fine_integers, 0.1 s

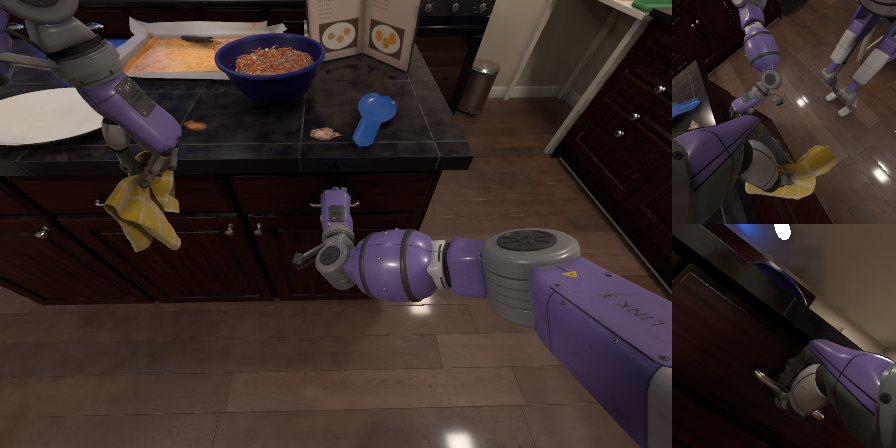R 627 13 803, 70 1 -71, 71 2 70, 0, tips 15 42 123, 23 53 124, 4 53 124, -13 57 121. L 470 288 1042, -1 50 -87, -1 87 50, 0, tips 15 -39 125, 22 -52 126, 2 -49 125, -12 -47 122. Base. Head 0 52. Camera 160 0 1317, 62 0 -78, 0 -100 0
62694,1342,80335,17459,17834,7262,0,1546,4179,12265,2287,5342,12377,411,5311,12381,-1263,5731,12074,47005,28783,104156,234,-30328,-8129,0,1501,-3911,12471,2233,-5236,12630,195,-4858,12533,-1237,-4724,12196,0,0,0,11,8992

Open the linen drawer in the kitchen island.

60933,1332,80893,17451,17778,7326,0,1891,6948,10844,2032,3916,11701,478,4618,11977,-1187,5275,11888,46908,28780,104186,238,-30336,-8137,0,1835,-6946,11037,1948,-3231,11696,494,-4007,12002,-1237,-4727,12200,-2,1,2,3,8989
